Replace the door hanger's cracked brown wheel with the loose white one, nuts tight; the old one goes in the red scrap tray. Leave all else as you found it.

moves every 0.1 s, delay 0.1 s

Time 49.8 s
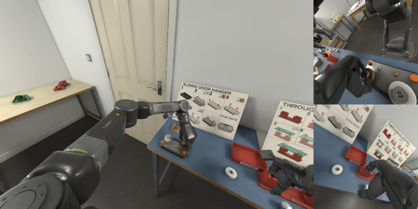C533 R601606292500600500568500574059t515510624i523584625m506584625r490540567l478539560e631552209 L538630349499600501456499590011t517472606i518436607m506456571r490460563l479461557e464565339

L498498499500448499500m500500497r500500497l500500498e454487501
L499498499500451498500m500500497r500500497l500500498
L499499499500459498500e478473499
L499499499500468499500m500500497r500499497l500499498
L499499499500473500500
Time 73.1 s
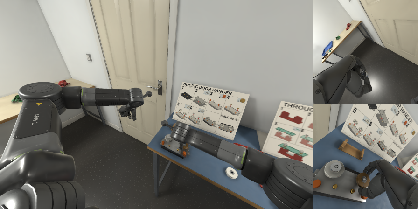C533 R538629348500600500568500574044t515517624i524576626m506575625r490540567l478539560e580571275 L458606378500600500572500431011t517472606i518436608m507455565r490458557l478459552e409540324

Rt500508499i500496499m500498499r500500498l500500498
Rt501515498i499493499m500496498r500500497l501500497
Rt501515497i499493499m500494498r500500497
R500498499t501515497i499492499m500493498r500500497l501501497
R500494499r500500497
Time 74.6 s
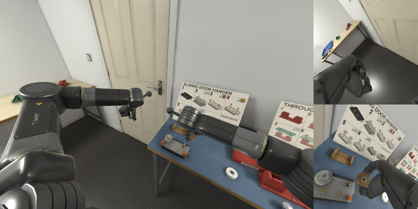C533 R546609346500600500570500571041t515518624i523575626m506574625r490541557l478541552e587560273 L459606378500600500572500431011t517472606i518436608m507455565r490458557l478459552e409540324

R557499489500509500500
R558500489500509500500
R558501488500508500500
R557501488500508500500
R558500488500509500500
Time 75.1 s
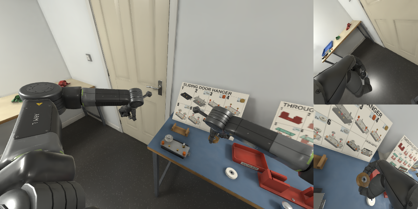C533 R575609341500600500580500559041t515519624i523575626m506574625r490542556l478542551e603560262 L458607378500600500572500431011t517472606i518436608m507455565r490458557l478459552e408541324

R559500489500509500500
R558501489500509500500e519504478
R557501488500509499500
R555504488500509499500
R546512491500508500500
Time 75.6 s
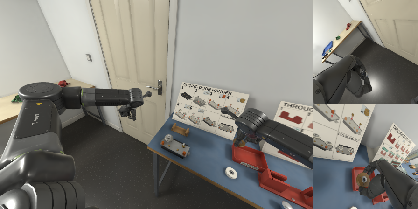C533 R605610336500600500589500546041t515519624i523575626m506574625r490542556l478542551e614561251 L458606378500600500572500431011t517472606i518436608m507455565r490458557l478459552e408541324

R534522493500508500500
R518525495500509499500
R506523497501508499500
R500513499501505500500
R500504499500502500500
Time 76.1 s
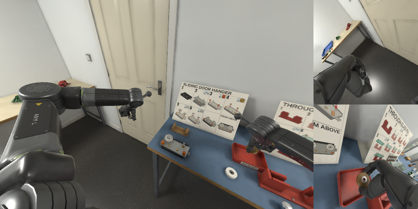C533 R620620334500600500595500532041t515519624i523575626m506574625r490542556l478542551e615565248 L458606378500600500572500431011t517472606i518436608m507455565r490458557l478459552e408541324

hold
hold
R501510499
R501521500
R501528499
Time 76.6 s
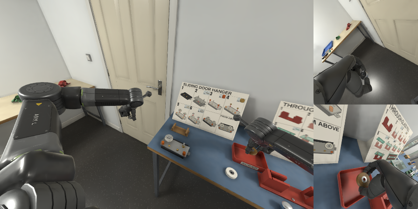C533 R620623334500600500595500530041t515519624i523575626m506574625r490542556l478542551e615566249 L458606378500600500573500431011t517472606i518436608m507455565r490458557l478459552e408541324

R500525499
R500521498
R500515499
hold
R500501499
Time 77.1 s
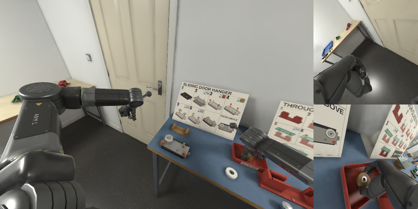C533 R620635334500600499595500530041t515519624i523575626m506574625r490542556l478542551e613572249 L458606378500600500572500431011t517472606i518436608m507455565r490458557l478459552e408541324

hold
hold
Rt500507499i500496499m500497499
Rt500499500i500499500m500499500
Ri500501500m500501500
Rt500499500i500502500m500502500
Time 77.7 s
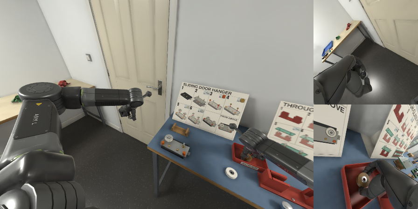C533 R620636334500600500595500530043t515517624i524575626m506574625r490542556l478542551e613572249 L458606378500600500573500431011t517472606i518436608m507455565r490458557l478459552e408541324

Rt500499500i500503500m500503500
Rt500498500i500503500m500503500
Rt500495500i500505500m500505500r500499504l501498502
Rt500497500l501498503
Rt500498500i500502500m500503500r501497505l501498506
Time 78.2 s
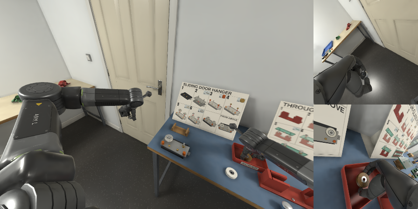C533 R620635334500600500595500530051t515513624i524580626m506579625r490541558l478541552e613572249 L458606378500600500573500431011t517472606i518436608m507455565r490458557l478459552e408541324

Rr500499505
R500496499r500500504
R500489499r500501503l500500502
R500479499r500500502l500500502
R501469498r500500502
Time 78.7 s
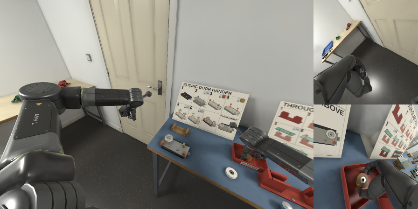C533 R620633334500600500595500530054t515512624i524581626m506581625r490540564l479539558e613571249 L458606378500600500572500431011t517472606i518436608m507455565r490458557l478459552e408541324

R500460498
R498454497500498500500l500500501
R491454493500496500500
R481459486500493501500
R470471479500491501500
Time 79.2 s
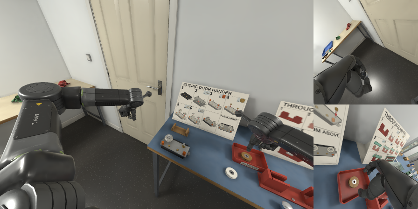C533 R617612332500600500594500534054t515512624i524581626m506581625r490540566l478539560e616562247 L458606378500600500572500431011t517472606i518436608m507455565r490458557l478459552e408541324

R462484474500490500500
R458495472500490500500
R457500472499491500500e504506493
R460509473499491501500
R464521477500491501500
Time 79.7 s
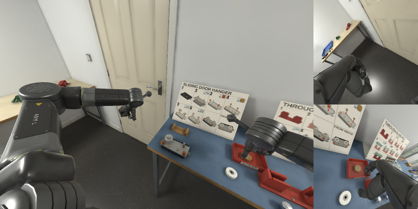C533 R597606320501600500587499549054t515512624i524581626m506581625r490540566l478539560e621559241 L458606378500600500572500431011t517472606i518436608m507455565r490458557l478459552e408541324

R475531483500490501500
R488535491499490500500
R497532496499492500500
R500525498
R500515499
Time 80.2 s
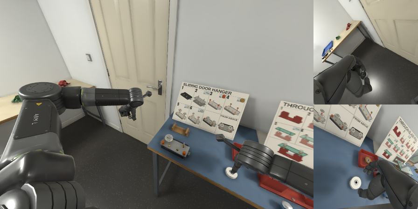C533 R589622314500600500578500562054t515512624i524581626m506581625r490540566l478539560e621566239 L458606378500600500573500431011t517472606i518436608m507455565r490458557l478459552e408541324

R500506499
hold
hold
hold
R501508499t500496500i500504500m500504500
R502518500
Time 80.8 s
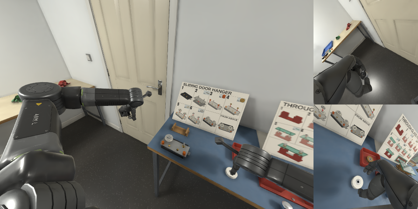C533 R589625314500600500578500562054t515512624i524581626m506581625r490540566l478539560e621568238 L458606378500600500573500431011t517472606i518436608m507455565r490458557l478459552e408541324

R502523500
R501521500
R500517498
R500513498
hold
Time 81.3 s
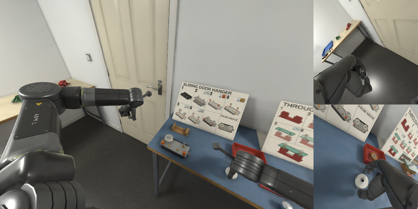C533 R589635314500600499578500562061t515509624i524585626m506585625r490540566l478539560e620573238 L458606378500600500572500431011t517472606i518436608m507455565r490458557l478459552e408541324

R500502499
hold
Lt501498499i500503499r500500501
Rt500504500i500498499m500497500
Rt500506500i500496500m500495500
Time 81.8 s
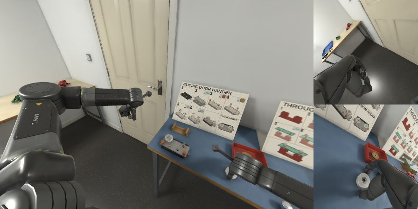C533 R589637315500600500578500562061t515509624i524585626m506585625r490540566l478539560e620574239 L458606378500600500573500431011t518472606i518436608m507455565r490458558l478459552e408541325

Ri500495500
Rt500505500i500495500m500495500
Rt500504500i500495500m500495500
Rt500504500i500495500m500495500
Rt500504500i500495500m500496500
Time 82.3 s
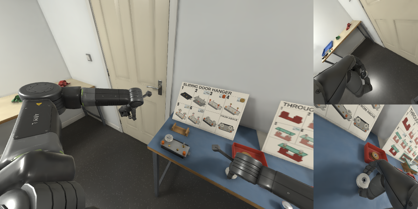C533 R589637315500600500578500562049t515515624i524579625m506578625r490540566l478539560e620574239 L458606378500600500573500431011t519471606i518436608m507455565r490458558l478459552e408541324

Rt500504500i500495500m500496500
Rt500504500i500495500m500496500
Rt500499500i500495500m500501500
Ri500495500m500501500
Rt500501500i500499500m500499500
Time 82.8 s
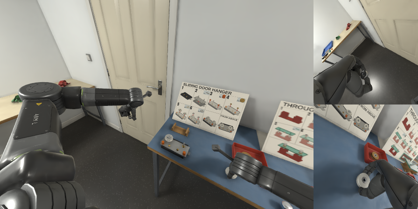C533 R589636315500600500578500562044t515516624i524575626m506575625r490540566l478539560e620574239 L458606378500600500572500431011t519471606i518436608m507455565r490458558l478459552e408541324

Rt501508499i500497499m500496499r500500499l501500499
Rt501514498i499495499m500493499r500500497l501500497
R500499498t501516497i499493499m500493498 Lt499499499i501504498
R501494499r500500497
R501486499t501515498i499492499m500493498r500500497l500500498
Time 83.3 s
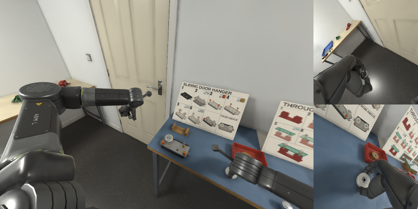C533 R589636314500600500578500562041t515518624i524575625m506573625r490540563l479539557e620574238 L458606378500600500572500431011t518471606i518436608m507455565r490458558l478459552e408541324

R500476499t501514498l501500498
R500468499r500500497l501501498
R500460499500499500500r500500497l500501498
R498455500
R491452505500498500500r500501497l500500498
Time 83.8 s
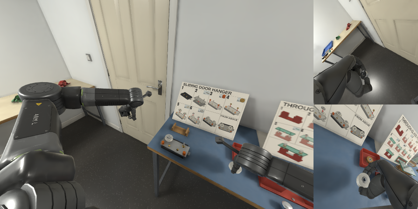C533 R589622314500600500578500563041t515518624i524574625m506573625r490540559l479540554e621568238 L458606378500600500572500431011t518471606i518436608m507455565r490458558l478459552e408541324

R481457512500497500500
R469470519500497500500l500501498
R460483525500497500500
R457494527500497500500r499501499
R456497528500497500500
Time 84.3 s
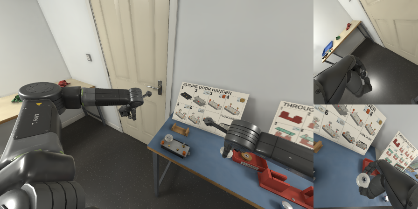C533 R575606324500600500575500567041t515518624i524574625m506573625r490541557l478541552e615559250 L458606378500600500573500431011t518471606i518436608m507455565r490458558l478459552e408541324

R457499527501497500500
R457499527501497500500r500502499
R456499528501497501500
R455500528500497501500e457503529
R457506527500497500500
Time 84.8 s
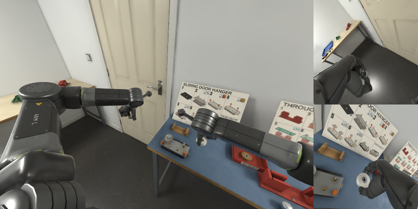C533 R552606339500600500571500570041t515518624i524574625m506573625r490543556l478541551e597558267 L458606378500600500573500431011t518471606i518436608m507455565r490458558l478459552e408540324

R461514524501497500500
R475524515501497500500
R489530506501498500500
R499528501501499500500
R501520499
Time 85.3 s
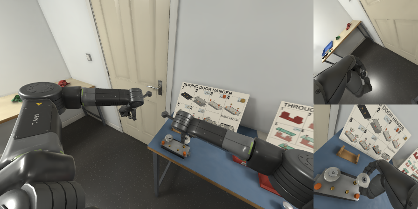C533 R538617348500600499568500573041t515518624i524574625m506573625r490543556l478541551e581563275 L459606378500600500573500431011t518471606i518436608m507455565r490458558l478459552e409540324

R501510498
R500503498
hold
hold
hold
R500501499
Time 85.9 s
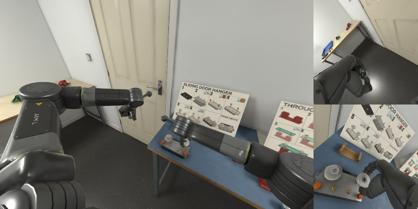C533 R538622348500600500568500574041t515518624i524574625m506573625r490543556l478541551e580566275 L458606378500600500572500431011t518471606i518436608m507455565r490458558l478459552e409540324

R499503499
R499505499 Lt498499499
R500505499
R501505499
R500504498
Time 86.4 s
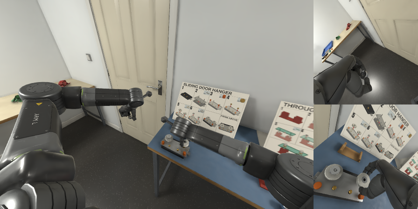C533 R538624348500600500568500574041t515518624i524574625m506573625r490543556l478541551e580567275 L458606378500600500572500431011t517471606i518436608m507455565r490458558l478459552e409540324

R500504498
R500504498
R500505499
R500505499
R500505498
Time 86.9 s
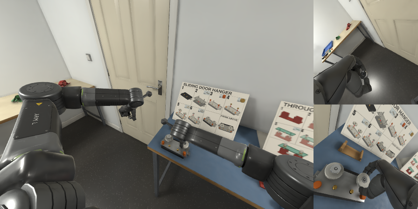C533 R538627348500600500568500574041t515518624i524574625m506573625r490543556l478541551e579569275 L458606378500600500572500431011t517471606i518436608m507455565r490458558l478459552e409540324

R500504498
R500502499
R500500499
Rt502510499i500495499m500495499
hold
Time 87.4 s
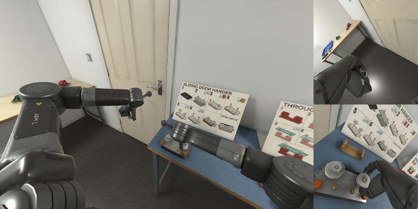C533 R538629348500600500568500574041t514518624i524574625m506573625r490543556l478541551e579570275 L458606378500600500572500431011t517471606i518436608m507455565r490458558l478459552e409540324

Rt501507499i500496499m500496499
Rt500503500i500498500m500498500
Rt499500500i499500500m500501500
Rt500499500i499501500
Rt500498500i500502500m500502500
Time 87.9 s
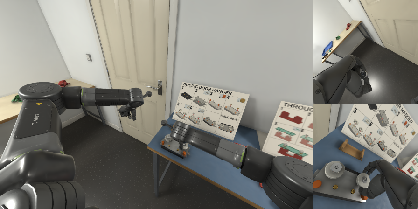C533 R538629348500600500568500574043t514517625i524575625m506574625r490543556l478541551e579570275 L458606378500600500573500431011t517471606i518436608m507455565r490458558l478459552e409540324

Rt500498500i500503500m500502500 Lt501499500
Rt501495500i500506500m500506500r500499501l500499501
Rm500507500r500499502l500499504
Rm500505500r500498506l500499503
Rr500499504l501499506
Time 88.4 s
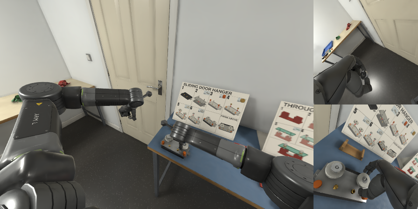C533 R538629348500600500568500574053t515513625i524581625m506580625r490542557l478541552e579570275 L458606378500600500573500431011t518472607i518436608m507455565r490458558l478459552e409540324

R501498498r500497504
R501492498r500499505l501499504
R501483499e501496500
R500473499
R502466497
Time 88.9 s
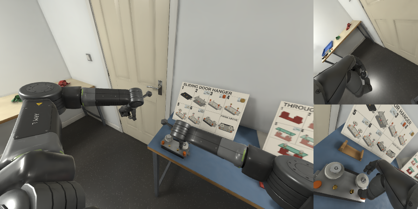C533 R538625348500600500568500574056t515511624i524582625m506582625r490540565l479539559e580568275 L458606378500600500572500431011t518472607i518436608m507455565r490458558l478459552e409540324

R509461490r500500501
R519462482 L502498498
R530474473 L511499494500499500500
R537487467 L523499490500497500500
R540495464e541501473 L536500485500496500500
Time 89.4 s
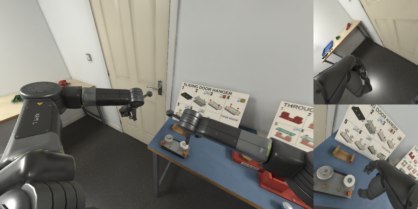C533 R545609342500600500568499574056t515511624i524582625m506582625r490540566l479539559e590560272 L460606378500600500573500431011t518472607i518436608m507455565r490458558l478459552e410540325

R541497464 L546501481500496500500
R541498464 L551502479500496500500
R540498463 L551501479500496500500t499497498i500505499r500500499e548494517
R539498463 L550501479500496500500i501505498m500500499e549494514
R539498464 L550501479500496500500t500496498i501506498r500499498l500500499e550496511
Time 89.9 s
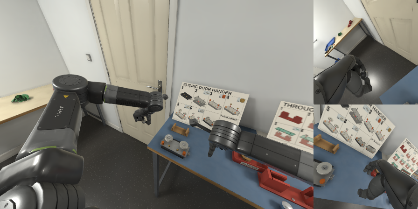C533 R565608324500600500568500574056t515511624i524582625m506582625r490540566l479539559e610560255 L482608369500600500578500437011t518472607i518436608m507455565r490458558l478459552e429537334

R539497465 L550501479500495500500t500495498i501507497m500500498e551501509
R540498464 L551502479500496500500t500494497l500499499e553503506
R539497464 L551501479500496499500i501508496e551501502
R539498464 L551502479500496499500
R536497467 L551501479500496500500e555500494
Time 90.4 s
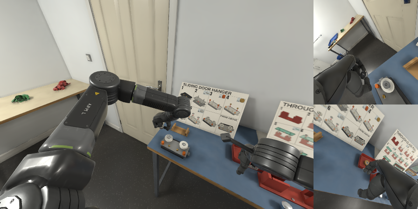C533 R585607306500600500568500574056t515511624i524582625m506582625r490540566l479539559e625559231 L508609359500600500582500443010t517471606i518436608m507455563r490457556l478458551e455537338

R532497471 L549503479500496500500e554498490
R525498477 L547505481500496499500e550502488
R517498483 L541510483500496499500e545510488
R508499491 L527519489500496500500e533516491
R502498497500500500500 L513524495500496500500e521516495
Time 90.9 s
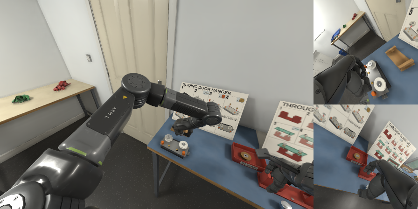C533 R600607293500600500567500574056t515511624i524582625m506582625r490540566l479539559e630558210 L533612349500600500586500450009t517470606i518436608m507455563r490457556l478458551e482539334

Re500502499 L502524499500496499500e509516499
L499517499500497499500t500498499i501506498
L499508499500498499500t500500499i501504499
L499503499m500500501r500500501l501501501
hold
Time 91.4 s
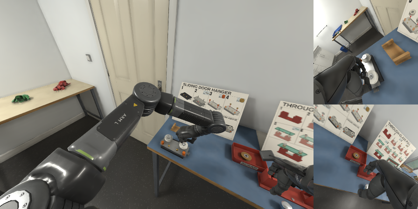C533 R601606292500600500567500574056t515511624i524582625m506582625r490540566l479539559e631558208 L537622348500600500589500455010t518471606i518436608m507455563r490457556l478458551e488545332

Lm500500502r500501501
hold
hold
R498499501 L498499500
R497499501 L497499501
hold
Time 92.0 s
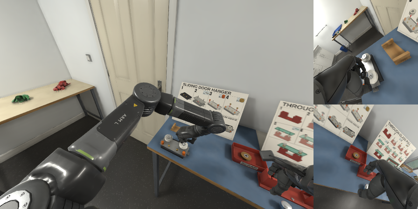C533 R601606292500600500567500574056t515511624i524582625m506582625r490540566l479539559e631558209 L537622348500600500589500455011t518471606i518436608m507455565r490458557l479459552e487545333

hold
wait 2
L498501500
L499504501
L499505501
L499504501
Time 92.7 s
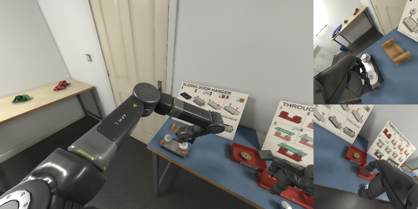C533 R601606292500600500567500574056t515511624i524582625m506582625r490540566l479539559e631558209 L537623348500600500589500455011t518471606i518436608m507455565r490458557l479459552e487546333

L499504501
L499505500
L498505500
L498504500
L499504500
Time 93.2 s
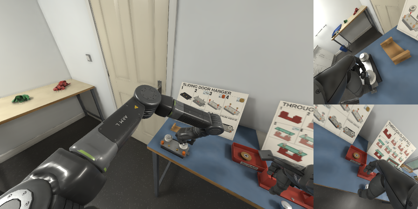C533 R601606292500600500567500574056t515511624i524582625m506582625r490540566l479539559e631558209 L537626349500600500589500455011t518471606i518436608m507455565r490458557l479459552e488548333

L499504499
L499505499
L499504500
hold
hold
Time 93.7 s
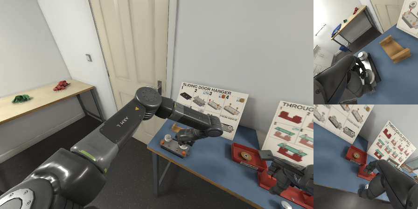C533 R601606292500600500567500574056t515511624i524582625m506582625r490540566l479539559e631558209 L537629349500600500589500455011t518471606i518436608m507455565r490458557l479459552e488550333

hold
L498499499500508500500
L498500499500519500500
L498500500500534500500e485485505
L498499500500547500500i500505498l500500501
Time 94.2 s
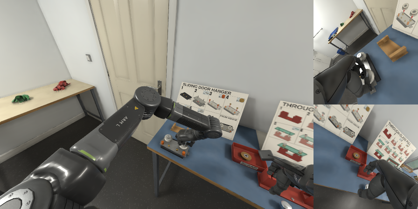C533 R601607292500600500567500574056t515511624i524582625m506582625r490540566l479539559e630558209 L537629349500600500583500445011t518472606i518436608m507455565r490458557l479459552e487549333

L498498500500554500500t499497499i501505497m500500499
L498498500500556500500t499496499i501505497r500499499l500499500e464482509
L498498500500556499500t498495498i501506497m500500498l500499499
L498498500500556499500t499494497e450497510
L497499500500555500500i501507497r500500499l500500499e446507509
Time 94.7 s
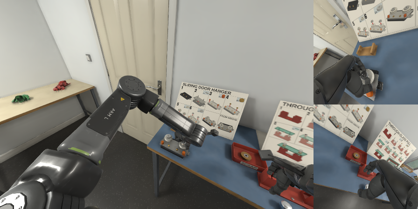C533 R601606292500600500567500574056t515511624i524582625m506582625r490540566l479539559e630558209 L537629349500600500506500400010t519472607i518437608m507455564r490457557l478458552e472540337

R498499500 L497499501500556500500
L497499501500556499500t498494497
L497499501500554499500
L497499501500539499500
L498498502500523499500
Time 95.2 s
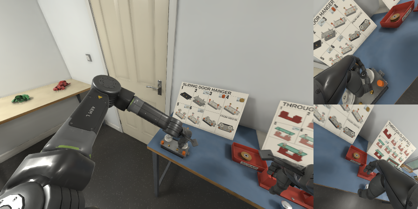C533 R601606293500600500567500574056t515511624i524582625m506582625r490540566l479539559e631558209 L537630349499600500416499446010t519471606i518436608m507455563r490457556l478458551e449539339

L498499502500515499500
L498499502500513499500
L498499500499513500500
L498499500499513500500
L498499501500512500500e518483495
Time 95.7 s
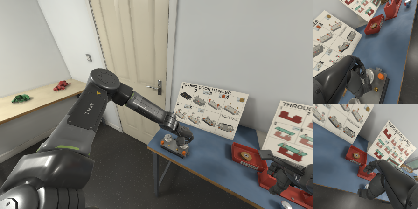C533 R601606293500600500567500574056t515511624i524582625m506582625r490540566l479539559e631558209 L537629349500600500405500468009t518470606i518436608m507455563r490457556l478458551e452533338

L498499502501512500500
L499499502501515500500
L500499501500520500500
L499499502499524499500e467558508
L499499502499525499500e479551504
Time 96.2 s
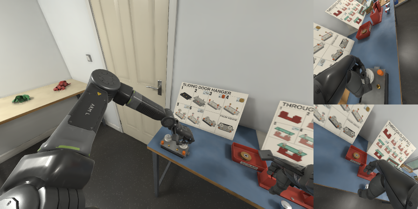C533 R601606293500600500567500574056t515511624i524582625m506582625r490540566l479539559e631558210 L537630349499600501400499495009t518471606i518437608m507455563r490457556l478458551e449538339

L499499502500527500500e492547502
L500499502500536500500e507544501
L500499501499546500500
L500499501499552500500
L500499501499555500500
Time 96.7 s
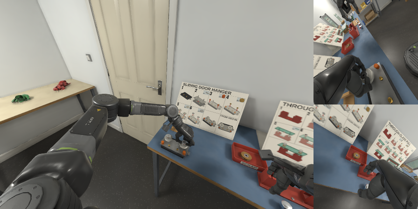C533 R601606293500600500567500574056t515511624i524582625m506582625r490540566l479539559e631558210 L537629349500600501414499552010t519471606i518437608m507455563r490457556l478458551e448561340

L501499500499555500500e558507495
L501499499499556501500
L501498499500556501500e563497487
L501498498500554501500
L501498498499536501500t497495498
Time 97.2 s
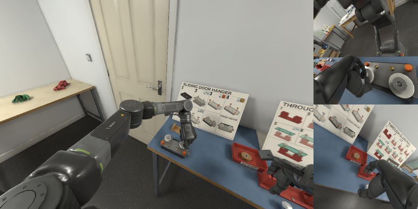C533 R601606293500600500567500574056t515511624i524582625m506582625r490540566l479539559e631558209 L537630349501600500495500600009t519471606i518436608m507455563r490457556l478458551e475565337

L501498498499515501500
hold
L500498498500501500500
hold
Lt498496498i501507497
